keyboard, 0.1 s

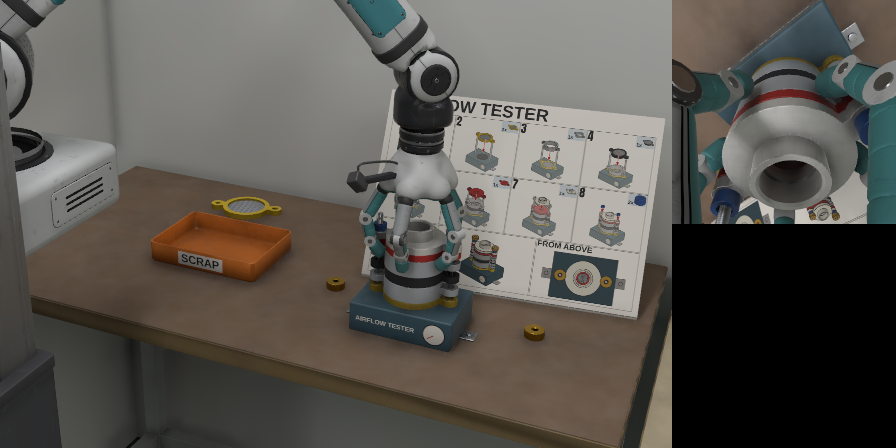R 122 569 1203, 0 100 0, 40 0 92, 87, tips 0 -46 146, 44 -15 146, 32 44 147, -32 44 147, -44 -15 147. Camera 690, 1 40 91, 100 -2 0

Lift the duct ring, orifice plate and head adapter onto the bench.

> x2 thumb 0 1 0 index 3 -1 0
